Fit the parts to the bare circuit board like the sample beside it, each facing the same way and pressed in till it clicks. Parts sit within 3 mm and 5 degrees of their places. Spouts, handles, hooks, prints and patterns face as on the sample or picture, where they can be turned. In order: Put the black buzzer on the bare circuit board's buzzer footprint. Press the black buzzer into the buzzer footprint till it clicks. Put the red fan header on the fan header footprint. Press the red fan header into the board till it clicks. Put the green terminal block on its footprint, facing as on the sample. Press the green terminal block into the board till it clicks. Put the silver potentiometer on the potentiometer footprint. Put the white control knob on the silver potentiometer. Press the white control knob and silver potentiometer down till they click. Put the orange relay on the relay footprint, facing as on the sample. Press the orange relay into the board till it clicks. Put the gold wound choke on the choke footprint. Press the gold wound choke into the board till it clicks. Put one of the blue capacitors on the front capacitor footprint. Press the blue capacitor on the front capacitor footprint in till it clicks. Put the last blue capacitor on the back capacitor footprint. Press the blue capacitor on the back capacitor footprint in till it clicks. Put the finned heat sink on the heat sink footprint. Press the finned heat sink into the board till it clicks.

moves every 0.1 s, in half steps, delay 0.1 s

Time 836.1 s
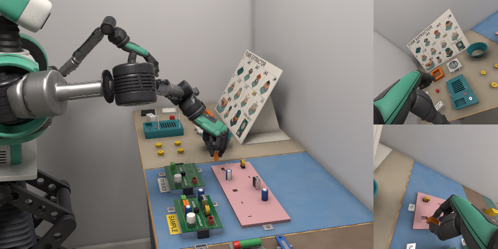C520 R515638559499600500595500468001t515535624i516557625m506544566r490541558l479539553e467562487 L452596656500600500405500467096t515512623i521394624m504394625r487393622l472396602e363601661

R467500492500578500500
R465502492498580502500t502511497m500501498r499501499l500501499
R465502492498580502500
R465500492500580502500e495512548
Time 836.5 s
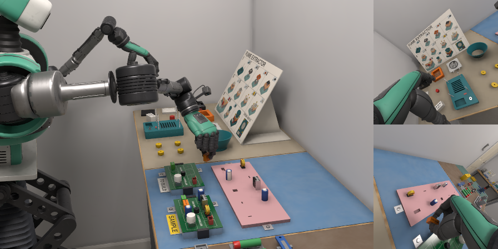C520 R508638557500600500561500421001t515534624i516557625m507544564r490541557l478541552e467565498 L452596656500600500405500467096t515512623i521394624m504394625r487393622l472396602e363601661

R465500492500582500500r500502499l500501499e494502546
R465500492498582500500e493508537
R467500492500582502500e495516528
R467500492500582502500e495508517
